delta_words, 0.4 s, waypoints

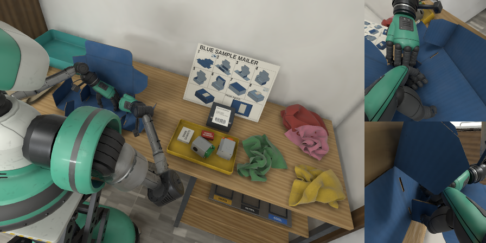R -140 815 794, 14 63 76, -98 -2 20, 0, tips 14 44 122, 21 57 125, 4 56 124, -12 56 121, -28 55 109. L -253 836 790, 0 100 1, -99 0 16, 53, tips 15 -13 125, 21 -81 126, 4 -81 126, -13 -81 122, -28 -82 109. Base. Camera 854, 10 75 66, 99 -14 0

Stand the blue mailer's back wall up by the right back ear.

R right 2 down 10 away 3 tipnear 1t506514494i500489496m500497499r500498499l500500500 L left 4 up 22 near 3 cw 2 close 1t497500499i500502500m501502500r500501500l500501500 B500500500
